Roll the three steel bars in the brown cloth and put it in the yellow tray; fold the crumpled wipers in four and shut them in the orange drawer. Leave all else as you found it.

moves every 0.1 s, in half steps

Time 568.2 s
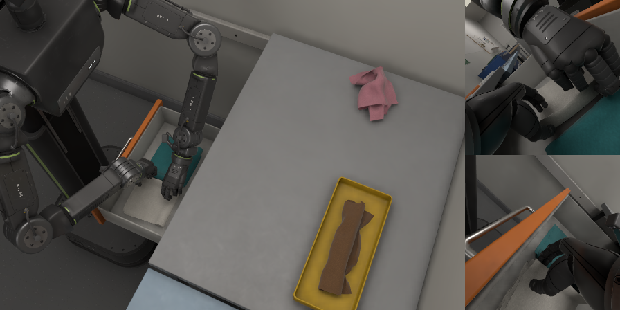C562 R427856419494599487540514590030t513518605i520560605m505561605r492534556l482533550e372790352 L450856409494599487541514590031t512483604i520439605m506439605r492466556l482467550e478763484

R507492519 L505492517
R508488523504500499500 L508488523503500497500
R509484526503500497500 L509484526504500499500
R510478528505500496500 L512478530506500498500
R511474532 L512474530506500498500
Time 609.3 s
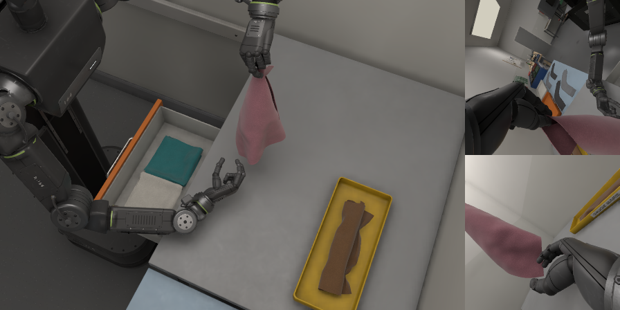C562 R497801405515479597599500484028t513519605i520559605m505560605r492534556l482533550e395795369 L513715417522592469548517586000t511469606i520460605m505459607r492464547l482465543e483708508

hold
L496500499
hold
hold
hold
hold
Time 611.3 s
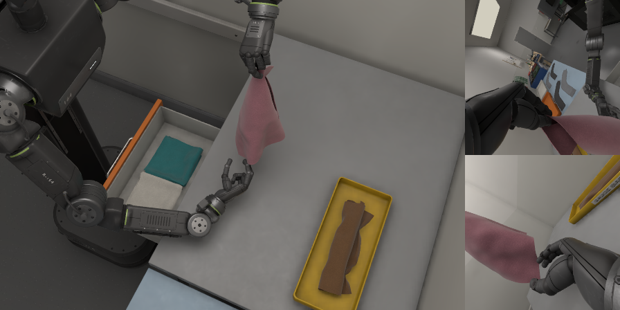C562 R502802405506476597599511497028t513519605i520559605m505560605r492534556l482533550e406789370 L513716417523592469548517586000t511469606i520460605m505459607r492464547l482465543e483708508

R535506513508472527500
R522502521506478521500
R504498530
R491494536
R483492536
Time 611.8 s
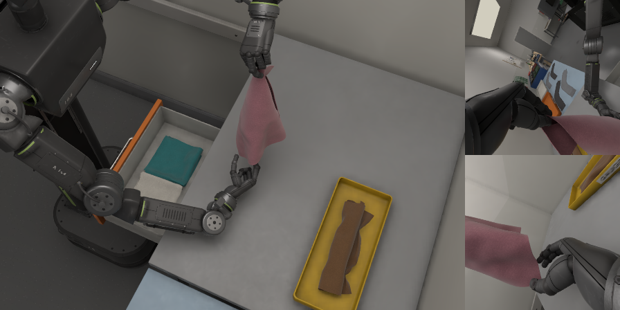C562 R506803410496471596596524512028t513519605i520559605m505560605r492534556l482533550e418782375 L513715417522592469548517586000t511469606i520460605m505459607r492464547l482465543e483708508

R483492528
R486494518
hold
hold
hold
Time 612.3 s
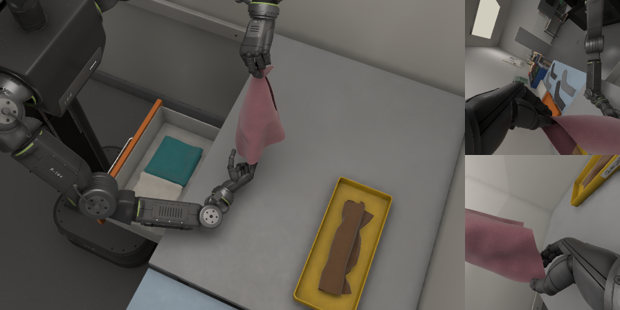C562 R505803413496472596596524511028t513519605i520559605m505560605r492534556l482533550e414785374 L513715417522592469548517586000t511469606i520460605m505459607r492464547l482465543e483708508

hold
L496498499
hold
hold
hold
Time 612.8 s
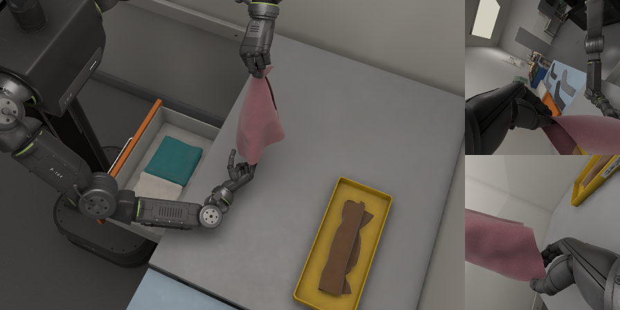C562 R505803413496472596596524511028t513519605i520559605m505560605r492534556l482533550e414785374 L513715417522592469548517586000t511469606i520460605m505459607r492464547l482465543e483708508

hold
hold
hold
hold
Ri500499500m500499500
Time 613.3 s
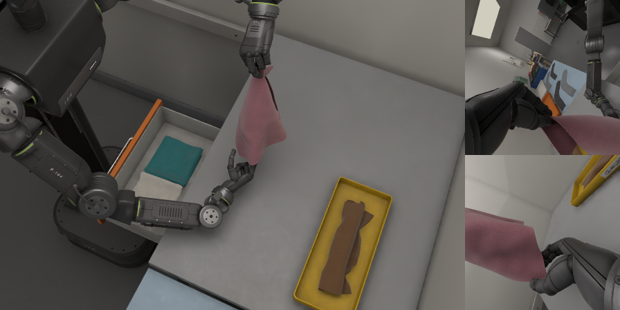C562 R505803413496472596596524511028t513519605i520559605m505560605r492534556l482533550e414785374 L513715417522592469548517586000t511469606i520460605m505459607r492464547l482465543e483708508

R498494501t500505500i500495500m500495500
R499492502
Rt500505500i500495500m500495500
Rt500505500i500495500m500495500
Ri500495500m500495500
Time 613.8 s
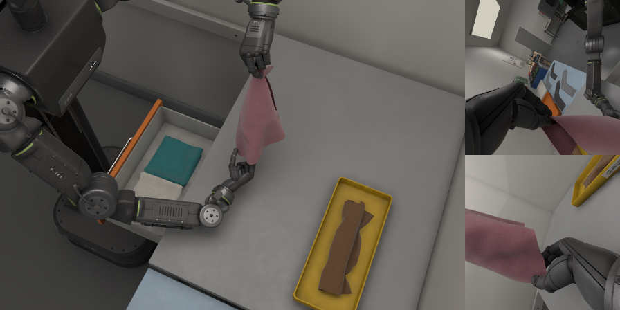C562 R505802414496472596596524512017t513524605i520553605m505554605r492534556l482533550e414785374 L513715417522592469548517586000t511469606i520460605m505459607r492464547l482465543e483708508

Rt500504500i500494500m500494500
Rt500505500i500494500m500494500
Rt500505500i500494500m500494500
Rt499505500i500494500m500494500
Rt499505500i500494500m500494500
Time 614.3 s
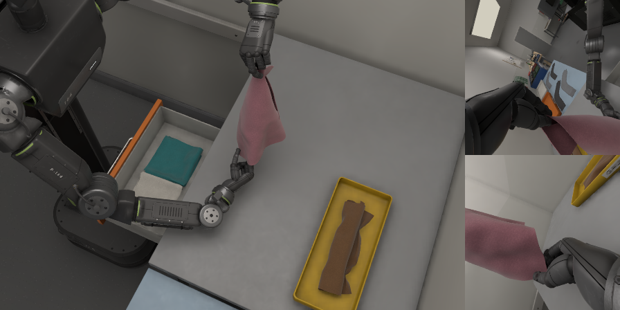C562 R505802414496472596596524511000t513532605i521544606m506544606r492534556l482533550e414785374 L513715417522592469548517586000t511469606i520460605m505459607r492464547l482465543e483708508

Rt500505500i499494499m500494500
Rt500506500i499494498m500494499
Rt500508499
Rt500507498
Rt501513496i498495498m498492496r500500498l500500499
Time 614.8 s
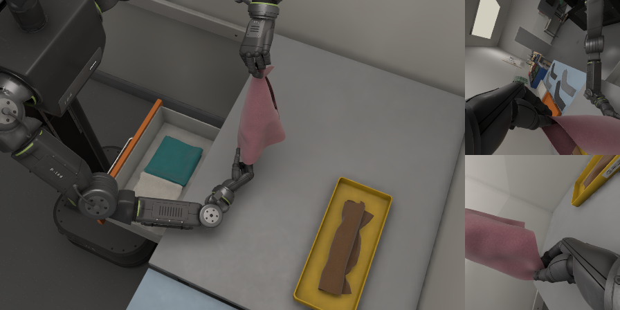C562 R505802414496472596596524511000t513532606i521541605m507543607r492534556l482533550e414785374 L513715417522592469548517586000t511469606i520460605m505459607r492464547l482465543e483708508

R496496499t501515494i497493497m498491495l501500498
Rt501515495r500500497
Rl501501498
Rr500500498l501500498
Rr500500498l500500498
Rr500500498l500500498
Rr500500498l500500498
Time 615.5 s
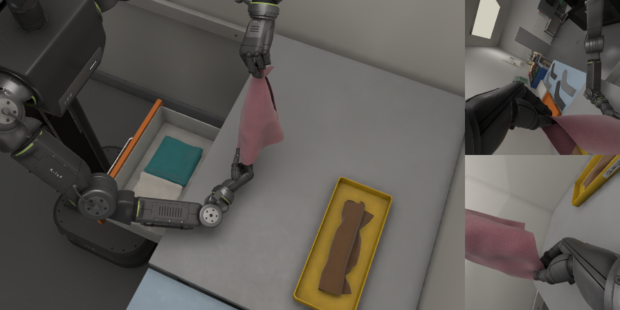C562 R505802414496472596596524511000t513532606i520540605m506542607r492534551l482533546e413785374 L513715417522592469548517586000t511469606i520460605m505459607r492464547l482465543e483708508

Rr500500498
Rr500500498l500500498
R496498501r500501498
Rl500501499
hold
Rr499501499
Rl500501499
hold
Rr500501499
hold
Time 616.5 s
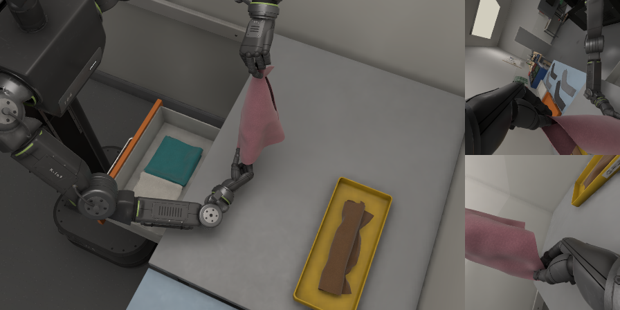C562 R505802414496472596596524511000t513532606i520540605m506542607r491536547l482535543e413785374 L513715417522592469548517586000t511469606i520460605m505459607r492464547l482465543e483708508

hold
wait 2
R495494491495500495500 L500504506501496502500
R492488479491502490500 L502512516503494503500e497498511
R490480463482504480500 L506522529504488507500
R486474452476508474500 L511530540507486510500
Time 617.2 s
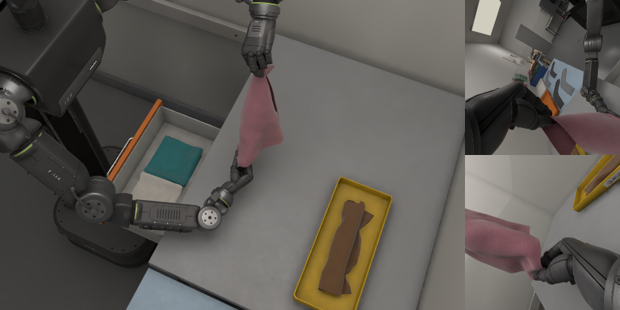C562 R504800410495477597598519509000t513532606i520540605m506542607r491536547l482535543e412785371 L514718420521593471544517588000t511469606i520460605m505459607r492464547l482465543e483708510

R484470444472508468500 L513534546508482512500
R483468440472510466500e474490451 L514538548508482512500
R483466440470510467500 L516540550508480512500
R483466440470510467500 L516540550508480512500
R484464444470510467500 L515542548508480512500
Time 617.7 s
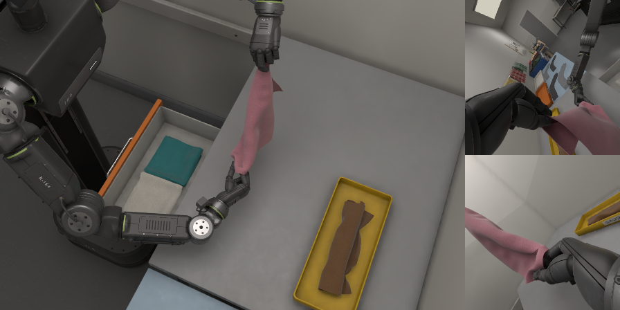C562 R502796400499496600600500501000t513532606i520540605m506542607r491536547l482535543e406784362 L517725428517596478532516593000t511468606i520460605m505459607r492464547l482465543e482711518

R485460446469508471500 L513544546508480514500
R486454452466508483500 L512548544507476517500
R488446458461508494500 L511550540505474519500
R490440463460510505500 L511554539505472519500
R491436467457512510500 L510556537504470522500e493516527
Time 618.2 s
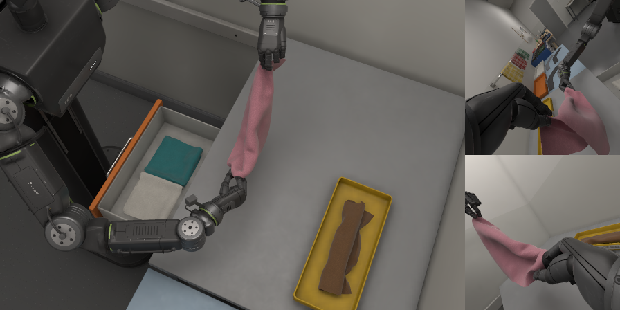C562 R500787390506523597599490497000t513532606i520540605m506542607r491536547l482535543e400779351 L520735438508598484513515598000t511468606i520460605m505458607r492464547l482465543e480715524

R491432469457512510500 L510558535504470522500
R490432472457512510500 L510558535504470522500
R490432474458510512500 L510558535504470522500
R492432473458512512500 L510558535502470522500
R492432473458512512500e503402453 L510560535502470522500
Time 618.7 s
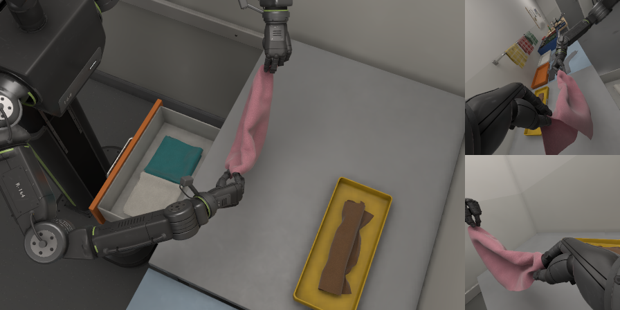C562 R499775385510550586599496491000t513532606i520540605m506542607r491536547l482535543e398763338 L522747444496599487491513599000t512468606i520460605m505458607r492464547l482465543e479719530

R492432473458512512500e504404462 L509560533502470522500
R494432479458510512500 L506560527502470522500
R496432487457510510500 L504562522500468523500
R501432496457508510500 L499564511496468524500
R504430505458508508500 L497568503495466526500e496522509
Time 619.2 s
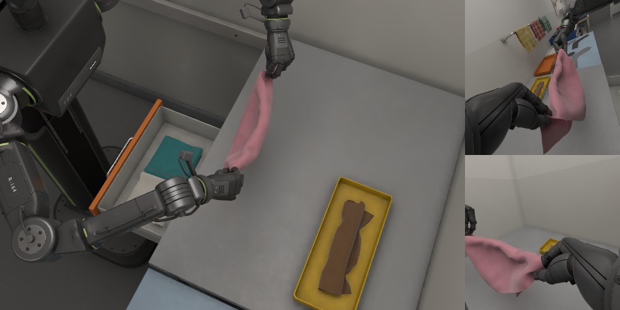C562 R499763381511573567599500484000t513532606i520540605m506542607r491536547l482535543e399746332 L523760449483597485469509594000t512468606i520460605m505458607r492464547l482465543e477723534

R506430513458506508500 L494570493491466527500e499522504
R507432519460506507500 L492572488489466528500e502522499
R508430523460506507500 L492572486489466528500
R508432523460508507500 L489572484489466528500
R509430524460508507500 L489572484489466528500
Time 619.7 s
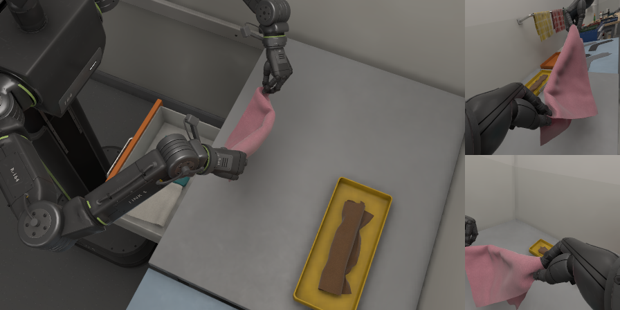C562 R501750384509589545598500480000t513532606i520540605m506542607r491536547l482535543e407733335 L522774446469591473446507584000t512468606i520460605m505458607r492464547l482465543e477728535

R509432524460506507500e550426536 L489572484489466528500
R509432524461506509500e547412543 L489570482489464528500
R509436524461506509500e542404546 L486568479487466529500
R508442523465504508500e534408547 L482564472483468528500
R508448521471502506500e525414545 L479558462478470525500
